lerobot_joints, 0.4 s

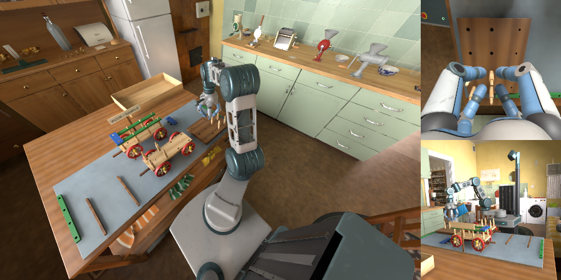R joints 68 -47 21 94 -1 65 16, 496 -299 917, 0 0 -100, 80 -60 0, 31, tips 0 -25 157, 25 0 158, 0 25 158, -25 0 157. Torso joints 525. Base. Camera -2 114 1490, 47 -40 -79, -65 -76 0
{"j1.pos": 68.3, "j2.pos": -46.9, "j3.pos": 21.0, "j4.pos": 94.2, "j5.pos": -0.6, "j6.pos": 64.8, "j7.pos": 16.3, "grip.pos": 19, "thumb_x.pos": 0.0, "thumb_y.pos": -24.9, "thumb_z.pos": 156.9, "index_x.pos": 25.0, "index_y.pos": 0.0, "index_z.pos": 157.6, "middle_x.pos": 0.0, "middle_y.pos": 24.7, "middle_z.pos": 157.8, "ring_x.pos": -24.8, "ring_y.pos": 0.0, "ring_z.pos": 157.0, "t1.pos": 525.0, "forward.pos": 0.0, "left.pos": 0.0, "turn_left.pos": 0.0}

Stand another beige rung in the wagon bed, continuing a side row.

{"j1.pos": 67.9, "j2.pos": -43.4, "j3.pos": 25.7, "j4.pos": 90.0, "j5.pos": 0.5, "j6.pos": 64.5, "j7.pos": 12.3, "grip.pos": 19, "thumb_x.pos": 0.0, "thumb_y.pos": -25.2, "thumb_z.pos": 157.0, "index_x.pos": 24.9, "index_y.pos": 0.0, "index_z.pos": 157.7, "middle_x.pos": 0.0, "middle_y.pos": 24.6, "middle_z.pos": 157.8, "ring_x.pos": -25.3, "ring_y.pos": 0.0, "ring_z.pos": 157.0, "t1.pos": 525.0, "forward.pos": 0.0, "left.pos": 0.0, "turn_left.pos": 0.0}
